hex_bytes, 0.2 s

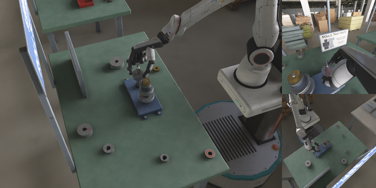R -29 999 1004, -21 79 -58, -94 0 35, 31, tips 23 31 177, 22 102 178, 9 64 89, -14 61 79, -31 60 72. Base. Camera 1111, -1 76 66, 100 2 0

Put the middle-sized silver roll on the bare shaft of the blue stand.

7227FA918800800800E2E800800800800800800800800800800800800800800800800800800
